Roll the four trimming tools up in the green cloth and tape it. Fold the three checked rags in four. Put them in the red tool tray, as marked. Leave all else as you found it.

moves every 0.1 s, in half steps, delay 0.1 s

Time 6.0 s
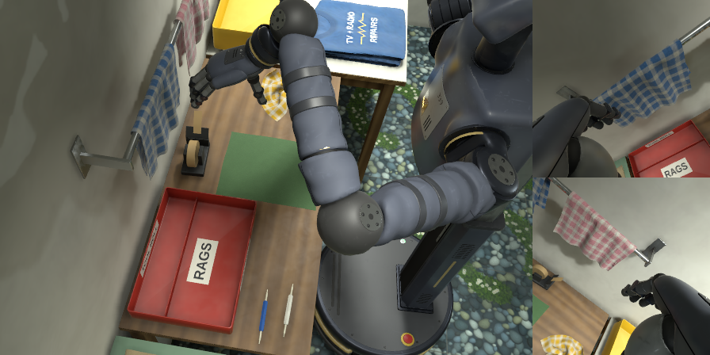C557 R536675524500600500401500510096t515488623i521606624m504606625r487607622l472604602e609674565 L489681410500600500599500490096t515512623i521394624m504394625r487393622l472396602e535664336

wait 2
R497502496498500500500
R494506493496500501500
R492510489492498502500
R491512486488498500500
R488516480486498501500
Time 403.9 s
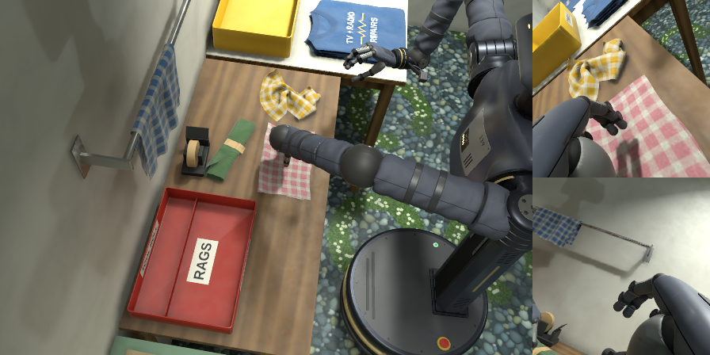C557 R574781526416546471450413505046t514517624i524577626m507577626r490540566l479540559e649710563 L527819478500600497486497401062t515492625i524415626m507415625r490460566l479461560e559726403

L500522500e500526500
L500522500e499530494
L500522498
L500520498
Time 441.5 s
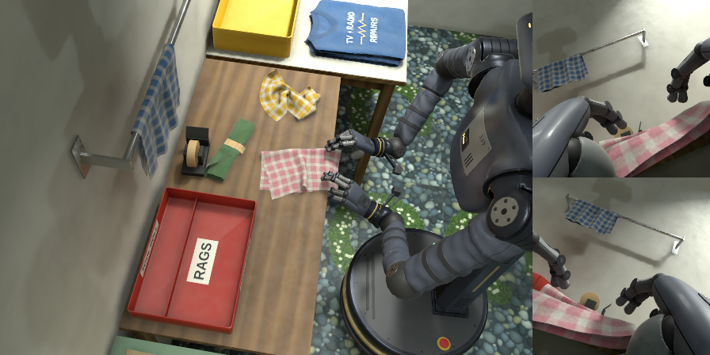C557 R563831485409535477463407506058t515511625i523586625m506582625r490540566l479539560e653783539 L559832459421534550537593495060t515489624i523416625m506414625r490460566l479461559e595796367

Rt500503500i500496500 Lt500496500i500505500m500505500
Rt500504500i500495500m500495500 L502498500t500496500i500505500m500505500
R502500500t500504500i500495500m500497500 L502498500t500496500i500504500m500505500
Rt500504500i500495500m500495500 L504496499t500496500i500505500m500505500
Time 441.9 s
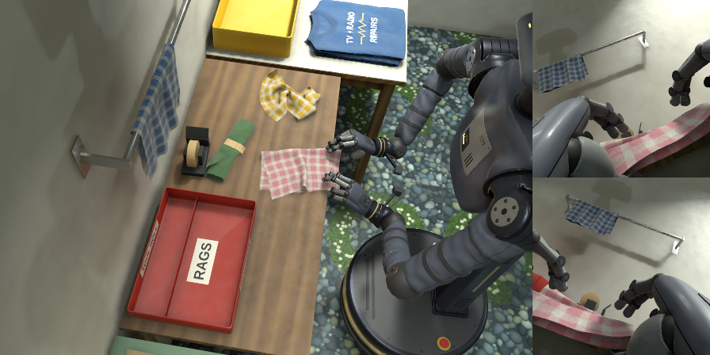C557 R564830485409535477463407506046t515516625i523578625m506577625r490540566l479539560e653783539 L560832459421534550536593495047t515484624i523423625m506421625r490460566l479461559e595796367

R502498500t500504500i500495500m500497500 Lt500496500i500504500m500505500
R502498500t500502500i500499500 L504498499t500496500i500505500m500505500
Rt500507499i500496499m500497499r500500498l500500498 L502498500t500496500i500504500m500505500
R502500500t500504500i500495500m500495500r500500499l501500500 L502496500t500496500i500505500m500505500
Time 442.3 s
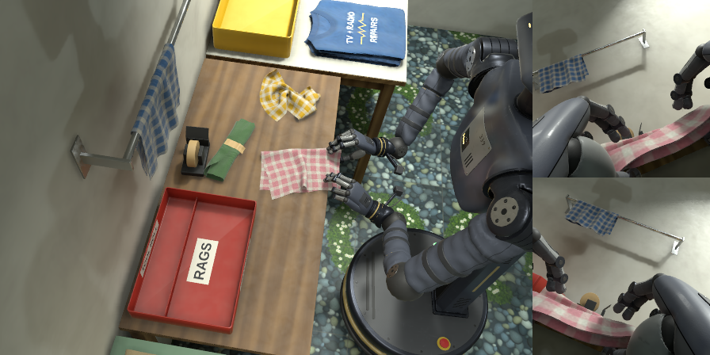C557 R564830485409535477463407506040t515519625i523575625m506574625r490540566l479539560e653783539 L560831459421534550537593495038t515480624i523428625m506427625r490460566l479461559e595796366

R504498499t500504500 L502496500t500496500m500505500
Rt500503500i500496500m500496500r500500501l500500501 L504498499t500496500i500505500m500505500
R502500500t500504500i500495500m500496500 L504498499t500496500m500504500
R502500500500498500500t500504500i500495500m500495500 L504498501t500496500i500505500m500505500
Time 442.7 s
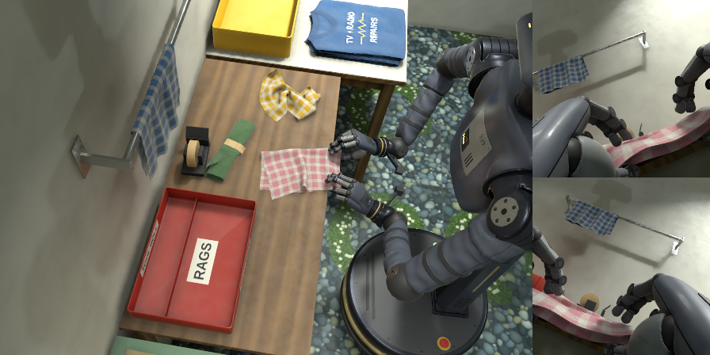C557 R565830485409535477463407506027t515525624i523568625m506567625r490540566l479539560e653783540 L561831458421534550536593495026t515475624i523434625m506434625r490460566l479461559e595796366

R504500499t500504500i500496500m500496500 L504496501t500495500
R504498499t500504500i500495500m500495500 Lt500495500i500505500m500505500
Rt500504500i500495500m500496500 L504498499t500495500
R502498500t499504500i500495500m500495500 L504498499t500496500i500505500m500505500
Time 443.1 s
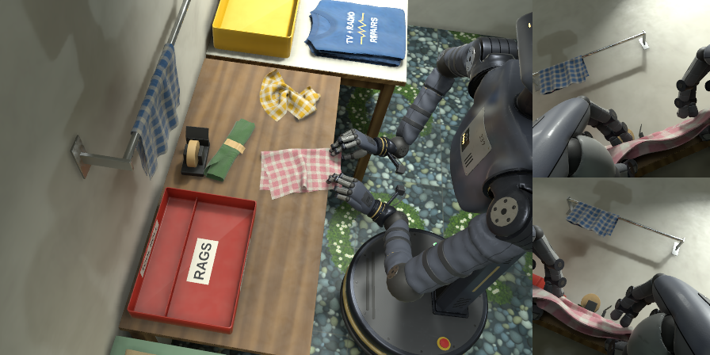C557 R565830484409535476463407506016t516530624i523562625m506561625r490540566l479539560e654782540 L562830459421534550536593495015t515469624i523439625m506439625r490460566l479461559e595796366

Rt499504500i500495500m500496500 L504498499t500495500
R504500499t500504500i500495500m500495500 L502498500t500495500i500505500m500505500
R504500499t500504500i500495500m500495500 L504498499t500495500i500505500m500505500
R504498499t500505500i500495500m500495500 Lt500495500i500505500m500506500
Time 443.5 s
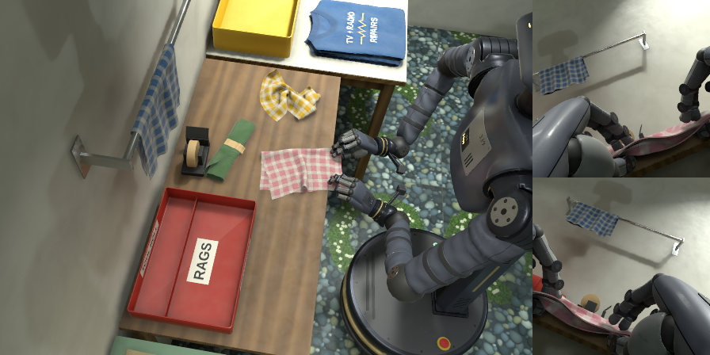C557 R566830484409535476463407506007t515535624i523556626m506557625r490540566l479539560e654782540 L562830459421534550537593495006t515464625i524444626m506443626r490460566l479461559e595796365

Rt500505500i500495500m500495500 Lt500495500i500506500m500506500
Rt500505500i500494500m500494500 Lt499494500i500506500m500507499
Rt500506500i500494499m500493499 L500500500t499492499i500507498m500503498
R500502500t500508499i500494498m500497498 Lt500493499i499503499m499505498
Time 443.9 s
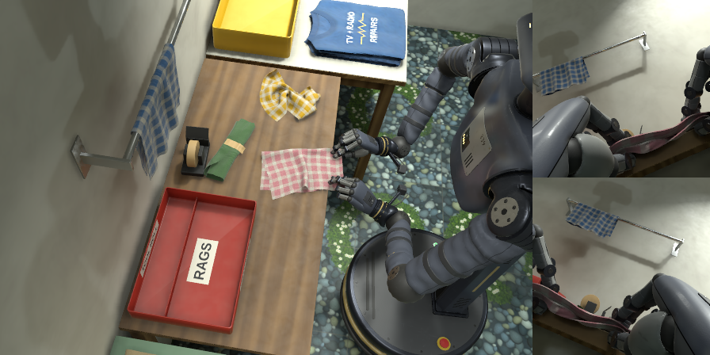C557 R566829484409535476463407506001t515537625i524552626m507554627r490540566l479539560e654782540 L563830458421534550536593495001t515463626i524449626m507446628r490460566l479461559e595796365

Rt500507499i499497499m499495498 Lt500489496i498505498m499508496r500500499
Rt501510496i498495498m499492496r500500499l500500499 Lt501486495i497507498m499510496r500500497l500500498
Rt501514495i497492497m499490495r500500497l501500497 Lt501484494i498508497m499511495
Rt502516494m499489495 Lr500500497l501500497
Rr500500497l501501497 Lr500500497
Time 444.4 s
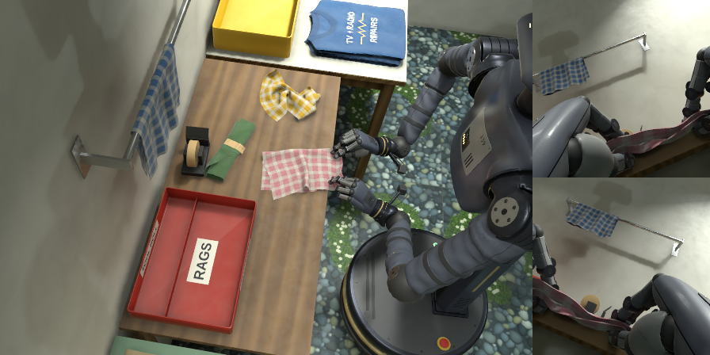C557 R566829484409535476463407506000t514538625i524550626m507554627r490540565l479539559e654782540 L563829458421534550536593495000t515463626i524450626m507446627r490460564l479461558e595796365

Rr500500497l501500497 Ll501499498
Rr500500497l500500498 Lr500500497l500500498
Rr500500497l500500498 Ll500500498
R498498500r500500497l500500498 L500496500500500498500r500499497l500500498
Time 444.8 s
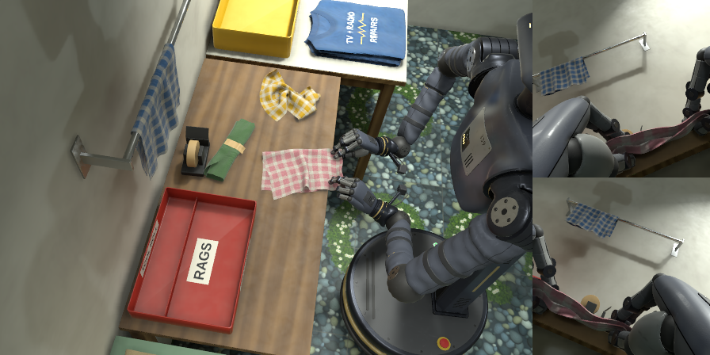C557 R566829484409535476463407506000t514538625i524550626m507554627r490540561l479540555e654782540 L563829458421534550536593495000t515463626i525450625m507446627r490460561l479460555e595796365

R498490502l500501498 L498488498l500499498
R498478502499502496500r500501498l500501498 L496476499499500496500r500499498l500499498
R496464501499502494500 L494464499499500494500
R494454501501500494500i497492497r500501499l500501499 L489454498498500492500r499499498l500499499e475484479
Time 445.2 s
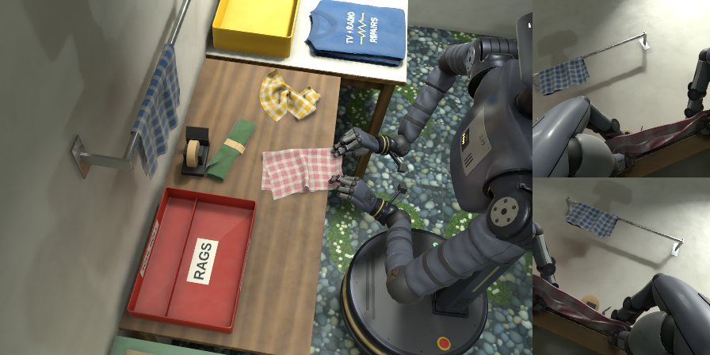C557 R566827484410536476462408506000t514538625i525550626m507552627r490540558l479540553e655780542 L562827458421535550538592494000t515462626i525450626m507447627r490459558l479460552e594795364

R492450500501500494500r499501499l500501499 L487448497498500492500e473480479
R488448500499500494500 L485448497498500492500r500499499l500499499
R482448500499500494500r500501499 L481448498499500494500r500499499
R479448498498500492500r500501499 L479448496499500494500
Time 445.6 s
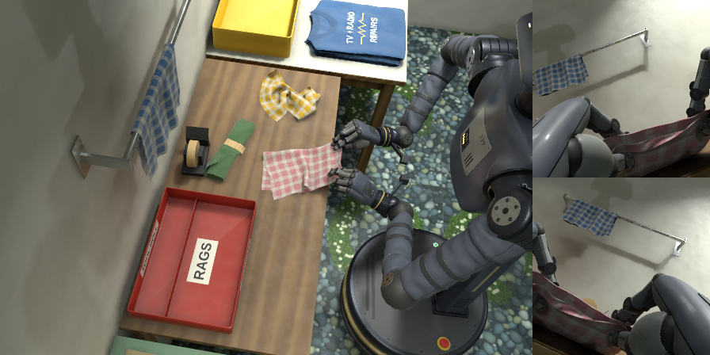C557 R564817485412540476457410507000t514538625i524551626m507552627r490542557l478542551e655774547 L560817458423541550543590493000t515462626i525450626m507447627r490458556l478458551e590792359

R477448497498500492500 L477448497498500492500
R475450497499500494500r500501499 L477450497498500492500e476480484
R475450497499500494500 L477450497499500494500e475478487
R475450497499500494500 L476452495499500494500e477478486
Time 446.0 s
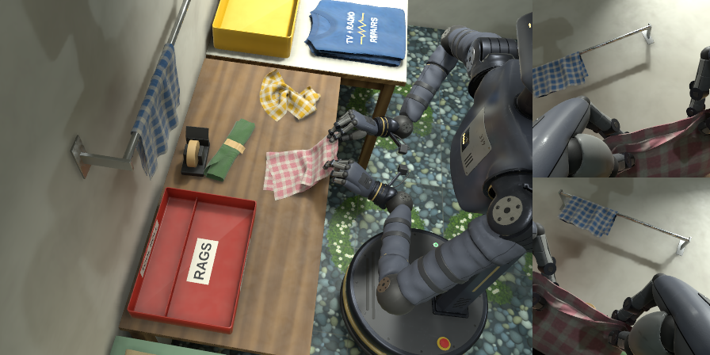C557 R559805484414545476452413507000t514538625i524551626m507552627r490543556l478542551e654768551 L555805457426546549549587492000t515462626i525450626m507447627r490457556l478458551e584787354

R474452495499500494500 L474452495501500494500
R473452495499500494500 L473452495501500496500
R473452495499500496500 L473454495499500496500
R473454495499500496500 L473454495499500496500
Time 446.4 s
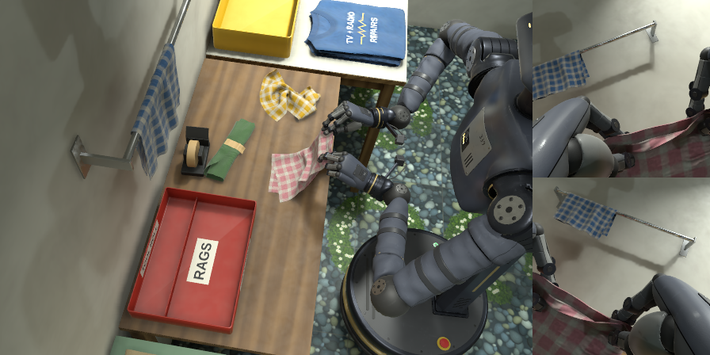C557 R553795483416549475448415508000t514538625i524551626m507552627r490543556l478542551e651765553 L549795456428549549552585492000t515462626i525450626m507447627r490457555l478458551e580783352

R471454496499500496500 L470454494499500494500e476474491
R471454496499500494500 L470454494499500494500e474470491
R470454494499500494500 L470454494499500496500
R470454494499500496500 L470454494499500496500
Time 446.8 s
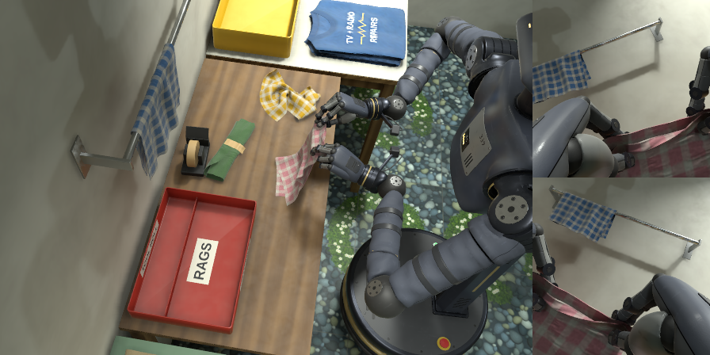C557 R547785482418552475445417509000t514538625i524551626m507552627r490543556l478542551e647764554 L543785455430552549556583491000t515462626i525450626m507447627r490457555l478458551e575777350

R470456492499500496500e468494503 L470454492499500494500
R470456492499500496500 L469454490
R470456492501500496500 L469456490501500496500
R470456492499500494500 L469456490501500496500e480468490
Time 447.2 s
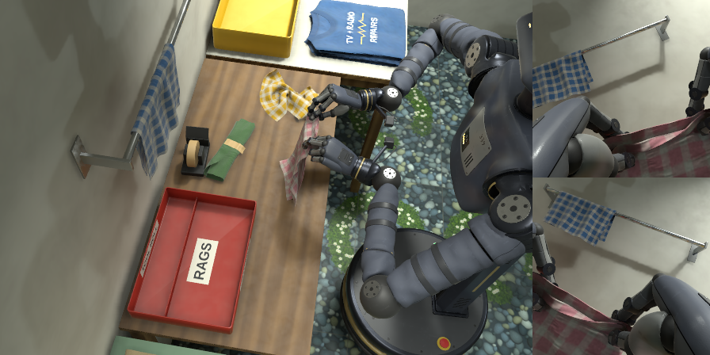C557 R541777481420554475443419509000t514538625i524551626m507552627r490543556l478542551e642763555 L537777454431555548558581490000t515462626i525450626m507447627r490457555l478458551e572773348

R469454490 L469456490499500496500e478464490
R469456490499500496500 L469456488499500496500e482466490
R471458488501500496500 L469458488499500496500e485468487
R470458486499500496500 L469458486499500496500
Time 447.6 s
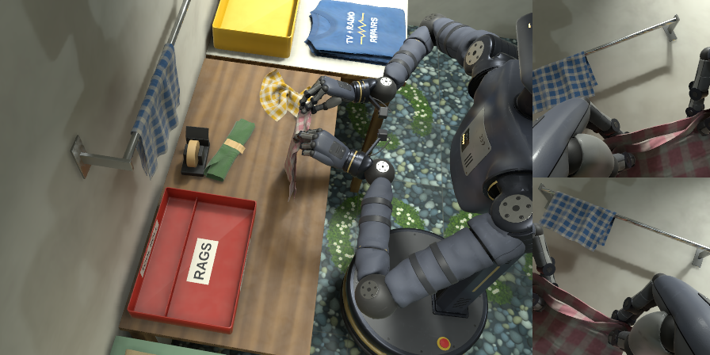C557 R534767478422557474439421509000t514538625i524551626m507552627r490543556l478542551e633762554 L530767452434557548561579491000t515462626i525450626m507447627r490457555l478458551e567764345

R470458486499500496500 L470458486499500496500
R473460487499500496500 L472462485499500496500
R476466491 L477466488499500496500
R482478493500500498500 L484476491
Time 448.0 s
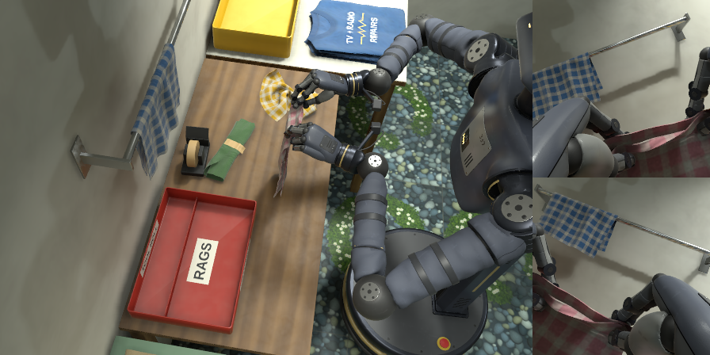C557 R529759475423559474437423510000t514538625i524551626m507552627r490543556l478542551e626762552 L524759449435559548563577490000t515462626i525450626m507447627r490457555l478458551e566760343

R489486496 L491484494
L495494497
hold
hold
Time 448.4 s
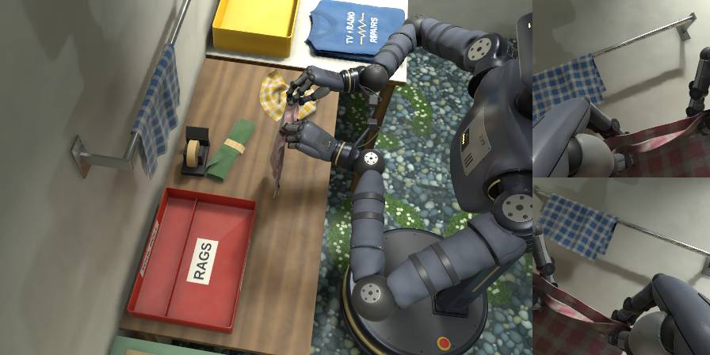C557 R526756474424560474436423510000t514538625i524551626m507552627r490543556l478542551e622761551 L522756448436560548564576490000t515462626i525450626m507447627r490457555l478458551e565757342

hold
hold
hold
hold
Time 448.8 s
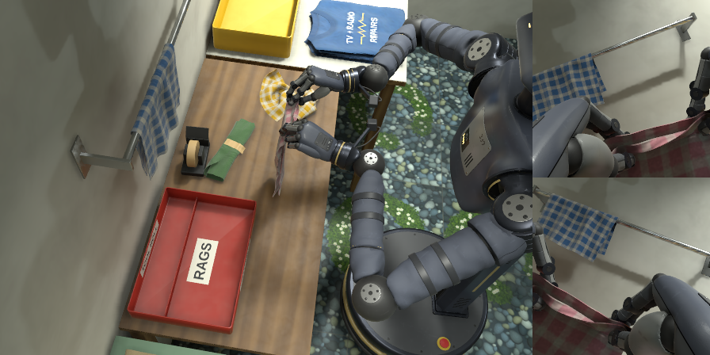C557 R526756474424560474437423510000t514538625i524551626m507552627r490543556l478542551e622762551 L522756448436560548564576490000t515462626i525450626m507447627r490457555l478458551e565757342

hold
hold
hold
hold
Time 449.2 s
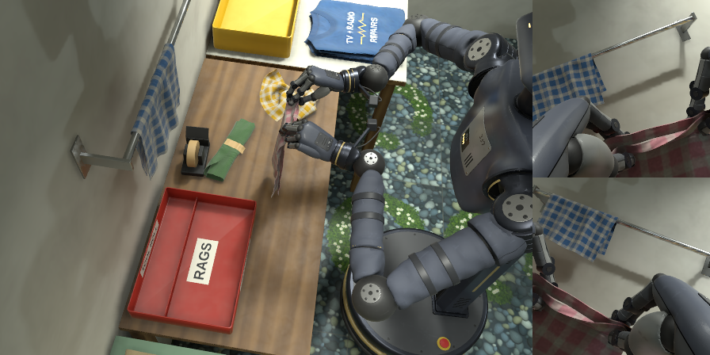C557 R526756474424560474437423510000t514538625i524551626m507552627r490543556l478542551e622762551 L522756448436560548564576490000t515462626i525450626m507447627r490457555l478458551e565757342

hold
hold
hold
hold
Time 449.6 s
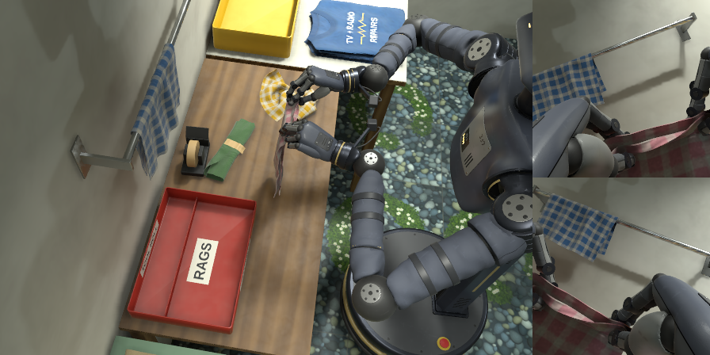C557 R526756474424560474437423510000t514538625i524551626m507552627r490543556l478542551e622762551 L522756448436560548564576490000t515462626i525450626m507447627r490457555l478458551e565757342

hold
hold
hold
hold
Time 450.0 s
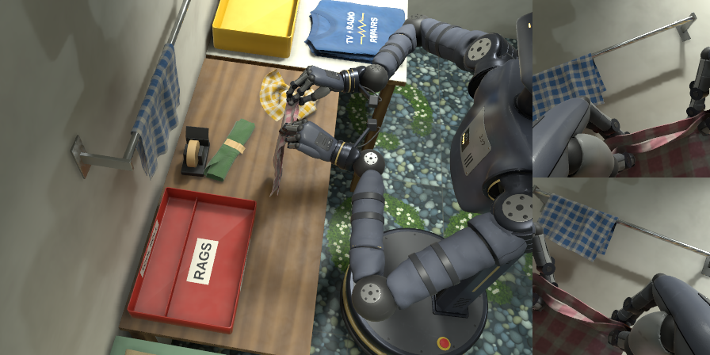C557 R526756474424560474437423510000t514538625i524551626m507552627r490543556l478542551e622762551 L522756448436560548564576490000t515462626i525450626m507447627r490457555l478458551e565757342

hold
hold
hold
hold
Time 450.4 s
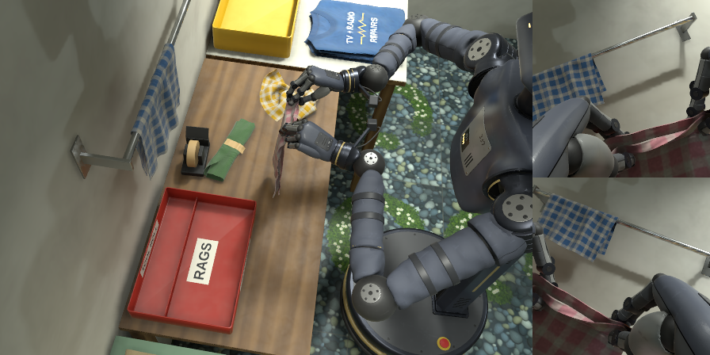C557 R526756474424560474437423510000t514538625i524551626m507552627r490543556l478542551e622762551 L522756448436560548564576490000t515462626i525450626m507447627r490457555l478458551e565757342

hold
R500498492 L501500494
R499498484 L499500484e503490483
R496496470 L498498470
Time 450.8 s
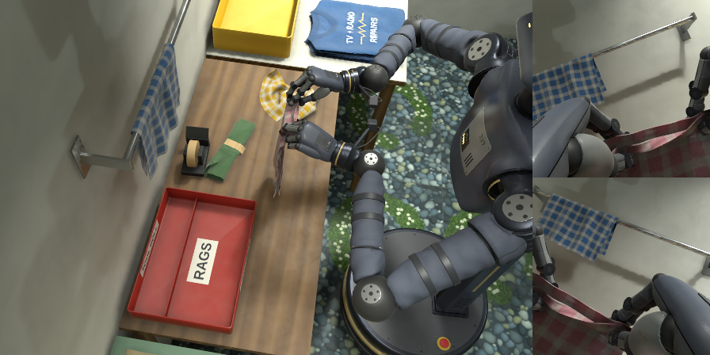C557 R526756473424560474437423510000t514538625i524551626m507552627r490543556l478542551e622762551 L522756447436560548564576490000t515462626i525450626m507447627r490457555l478458551e565757341

R495494458 L495498458
R495494446e453524463 L495500446
R494494440e448524456 L494498440
R493492438e447526450 L493498438
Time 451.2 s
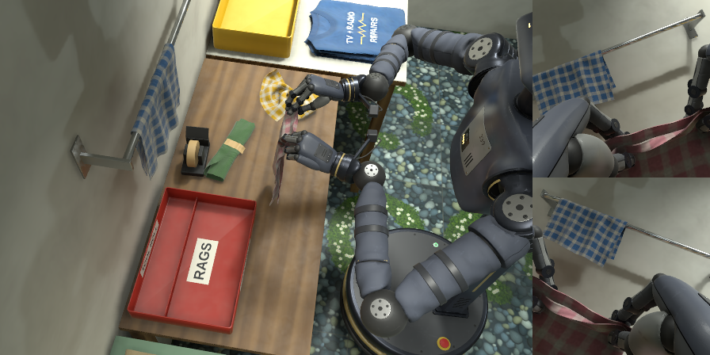C557 R525755462424559474437423510000t514538625i524551626m507552627r490543556l478542551e612768543 L521755436436560548564577490000t515462626i525450626m507447627r490457555l478458551e570754329

R493492438e450526445 L493498438
R493492438e451522443 L493498438
R493492438e453518442 L493498438
R495492438e455516442 L495498438
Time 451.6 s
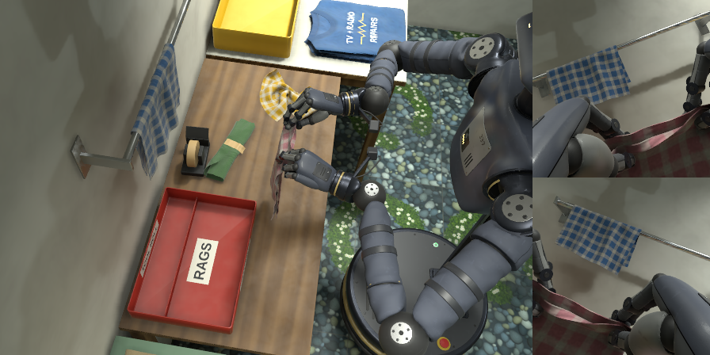C557 R523753449424560474437423510000t514538625i524551626m507552627r490543556l478542551e601773531 L519755423436560548564577490000t515462626i525450626m507447627r490457555l478458551e577750317

R493492438e459514439 L495498438
R493492438e461510439 L493498438
R493494438e463508438 L493498438
R495494438e465506438 L494498440
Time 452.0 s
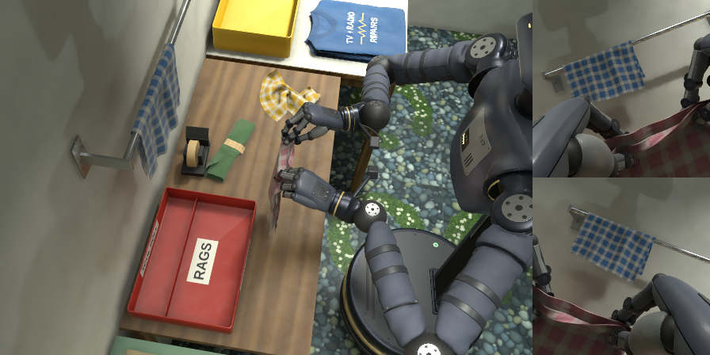C557 R522752438424560474437423510000t514538625i524551626m507552627r490543556l478542551e595775521 L518755411436560548564577490000t515462626i525450626m507447627r490457555l478458551e584746309

R494492440e469504439 L494496440
R495494444e474502444 L495496446
R495494454e480500451 L496498452
R497494468e485498466 L497500466
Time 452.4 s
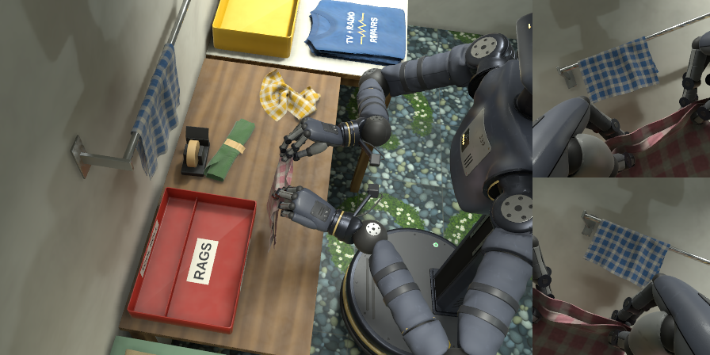C557 R521750425424560474437423510000t514538625i524551626m507552627r490543556l478542551e588776509 L517754399436560548564577490000t515462626i525450626m507447627r490457555l478458551e594741300

R498498480 L498500480
L498500492
R500500500
hold
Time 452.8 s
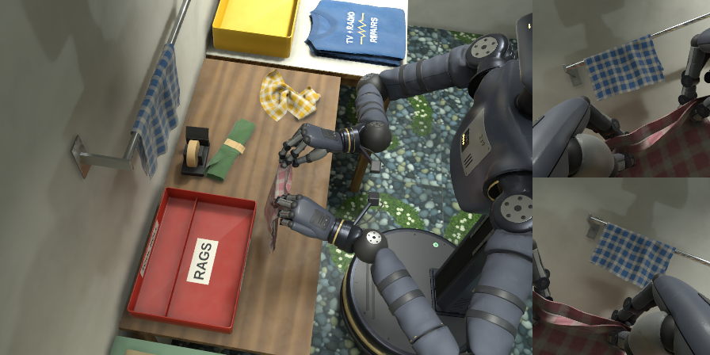C557 R520750421424560474437423510000t514538625i524551626m507552627r490543556l478542551e586776504 L516754395436560548564576490000t515462626i525450626m507447627r490457555l478458551e599739297

hold
hold
hold
B507500500
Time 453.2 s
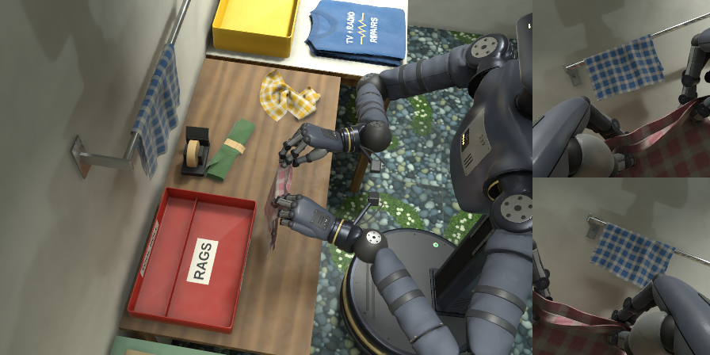C557 R520750421424560474437423510000t514538625i524551626m507552627r490543556l478542551e586776504 L516754395436560548564576490000t515462626i525450626m507447627r490457555l478458551e599739297

B521500500
B537500500
B548500500
R488506500 B551500500
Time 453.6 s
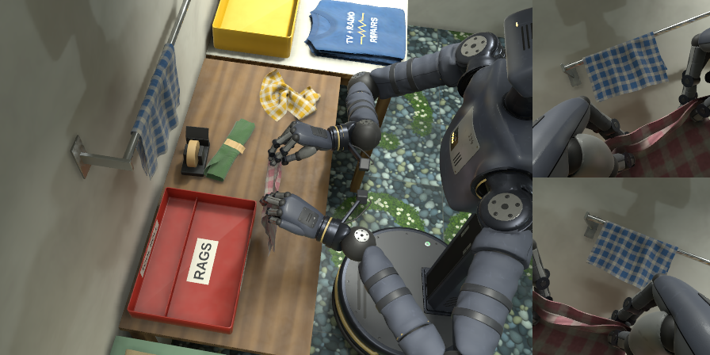C557 R507750423424559474437423510000t514538625i524551626m507552627r490543556l478542551e573776505 L504754396435560548563577490000t515462626i525450626m507447627r490457555l478458551e585739299

B545500500
B532500500
B515500500
hold
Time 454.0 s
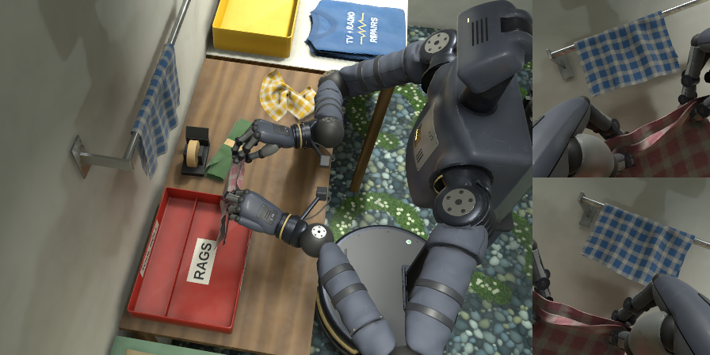C557 R491751424424560474436424510000t514538625i524551626m507552627r490543556l478542551e559776507 L488755398436560548564576490000t515462626i525450626m507447627r490457555l478458551e572739300

hold
hold
hold
hold
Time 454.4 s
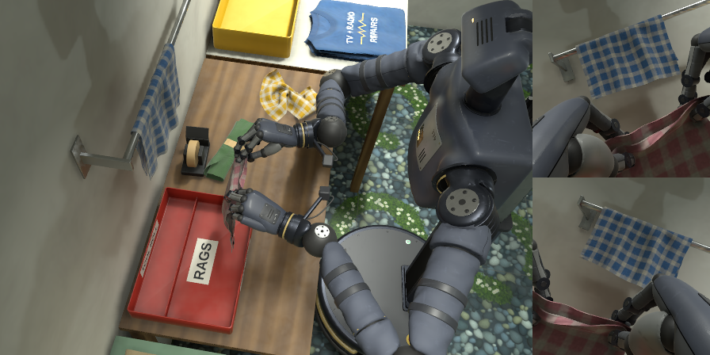C557 R493750424424559474437423510000t514538625i524551626m507552627r490543556l478542551e559776507 L490754398436560548563577490000t515462626i525450626m507447627r490457555l478458551e571739300

hold
hold
hold
hold
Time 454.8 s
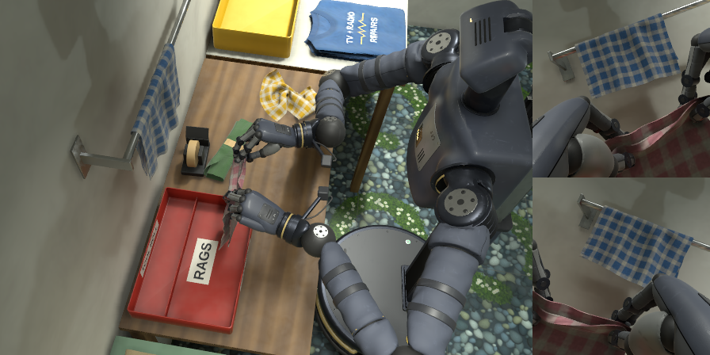C557 R493750424424559474437423510000t514538625i524551626m507552627r490543556l478542551e559776507 L489754398436560548564577490000t515462626i525450626m507447627r490457555l478458551e571739300

hold
hold
hold
hold
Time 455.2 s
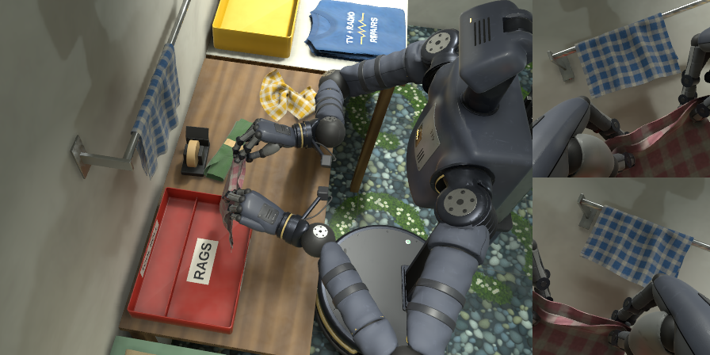C557 R493750424424560474437423510000t514538625i524551626m507552627r490543556l478542551e559776507 L489754398436560548564576490000t515462626i525450626m507447627r490457555l478458551e571739300

hold
hold
hold
hold
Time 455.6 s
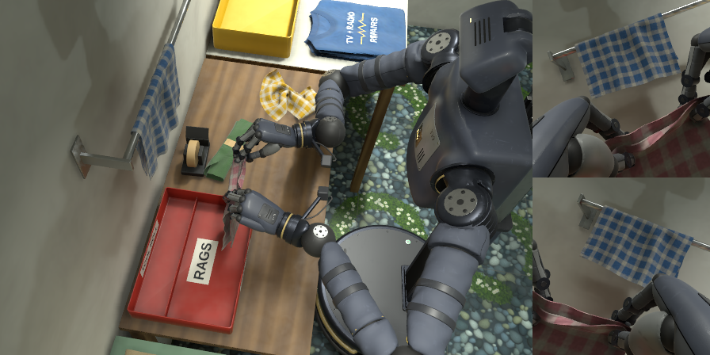C557 R493750424424560474437423510000t514538625i524551626m507552627r490543556l478542551e559776507 L489754398436560548564576490000t515462626i525450626m507447627r490457555l478458551e571739300

hold
hold
hold
hold
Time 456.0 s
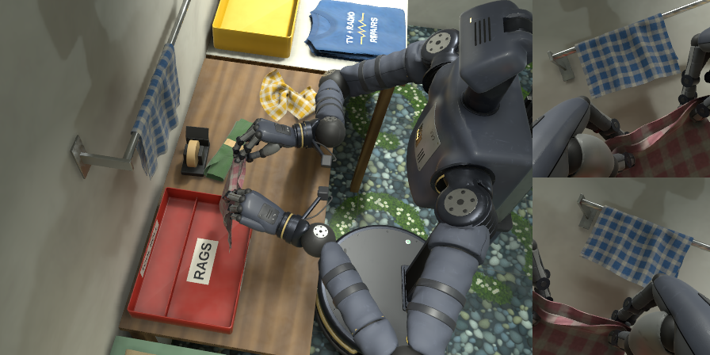C557 R493750424424560474437423510000t514538625i524551626m507552627r490543556l478542551e559776507 L489754398436560548564576490000t515462626i525450626m507447627r490457555l478458551e571739300

hold
hold
hold
hold
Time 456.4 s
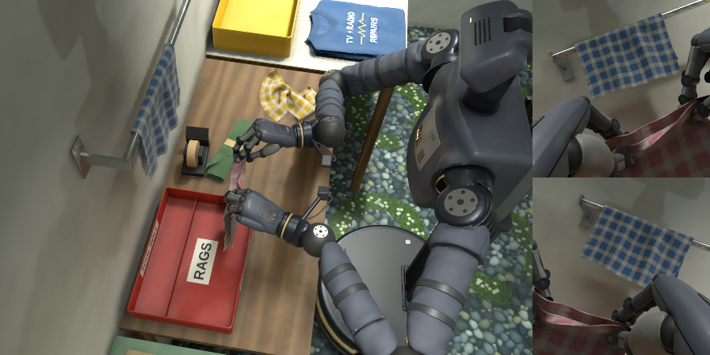C557 R493750424424560474437423510000t514538625i524551626m507552627r490543556l478542551e559776507 L489754398436560548564577490000t515462626i525450626m507447627r490457555l478458551e571739300

hold
hold
hold
hold
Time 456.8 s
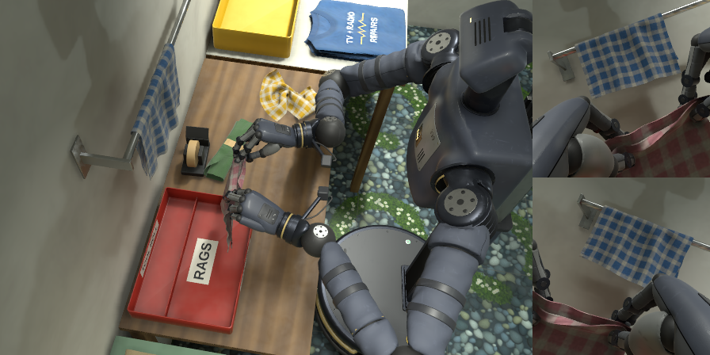C557 R493750424424560474437423510000t514538625i524551626m507552627r490543556l478542551e559776507 L489754398436560548564576490000t515462626i525450626m507447627r490457555l478458551e571739300

hold
hold
hold
hold
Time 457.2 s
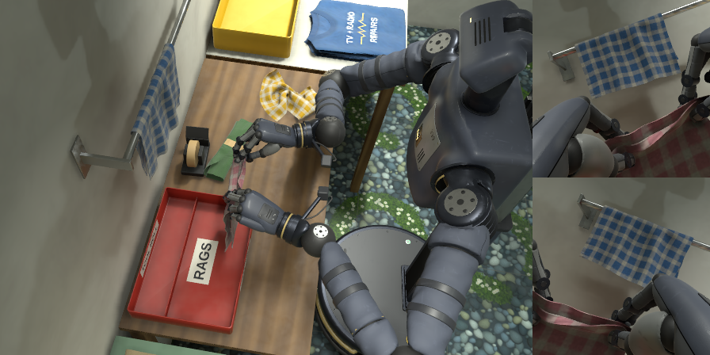C557 R493750424424560474437423510000t514538625i524551626m507552627r490543556l478542551e559776507 L489754398436560548564576490000t515462626i525450626m507447627r490457555l478458551e571739300

hold
hold
hold
hold
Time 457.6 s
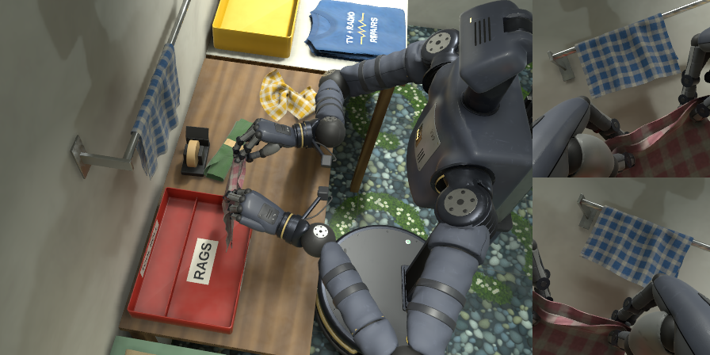C557 R493750424424560474437423510000t514538625i524551626m507552627r490543556l478542551e559776507 L489754398436560548564576490000t515462626i525450626m507447627r490457555l478458551e571739300

hold
hold
hold
hold
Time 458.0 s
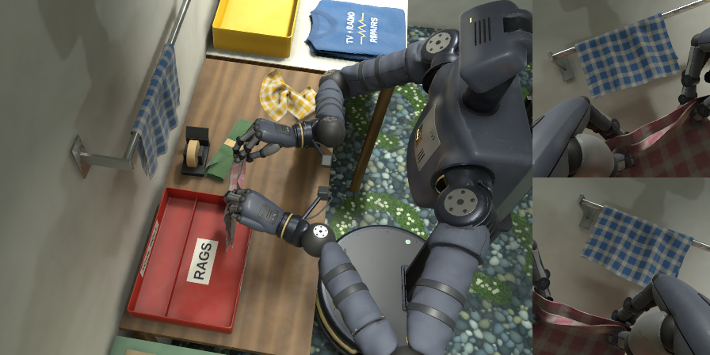C557 R493750424424560474437423510000t514538625i524551626m507552627r490543556l478542551e559776507 L489754398436560548564576490000t515462626i525450626m507447627r490457555l478458551e571739300

hold
hold
hold
hold
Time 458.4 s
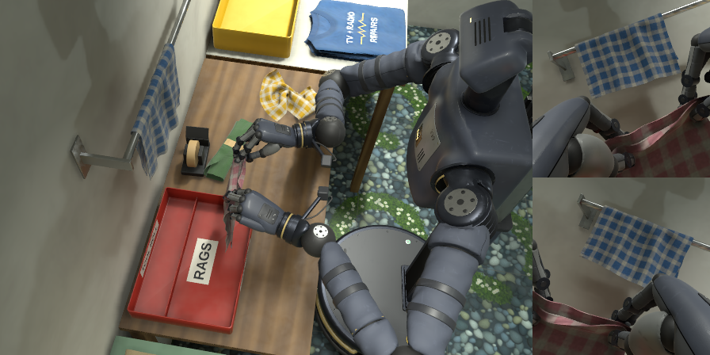C557 R493750424424560474437423510000t514538625i524551626m507552627r490543556l478542551e559776507 L489754398436560548564576490000t515462626i525450626m507447627r490457555l478458551e571739300

R504518501500500498500 L504518501
R509536502 L509536502500500498500
R511544502500500498500 L511544502499500496500
R513542501500500498500 L509542502
